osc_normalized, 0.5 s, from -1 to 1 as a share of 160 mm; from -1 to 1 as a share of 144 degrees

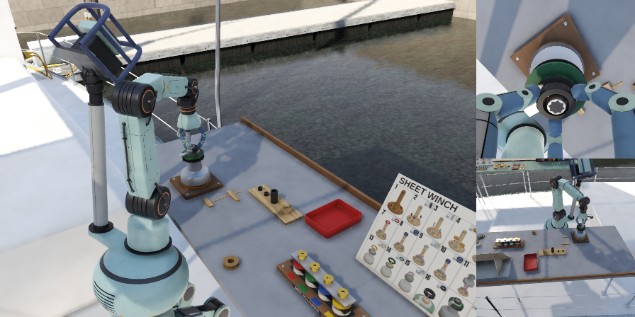R 275 90 180, -1 1 -100, 8 -100 -1, 42, tips 0 -29 146, 26 14 145, -25 14 146. Base. Camera -743 -1010 941, 67 56 -49, 62 -78 -5

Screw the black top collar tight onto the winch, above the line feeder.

[0.010, 0.008, -0.002, -0.004, 0.003, -0.373, 0.61, 0.000, 0.000, 0.000, 0.000, 0.000, 0.000, -0.006, 0.001, 0.005, 0.000, 0.000, 0.000]
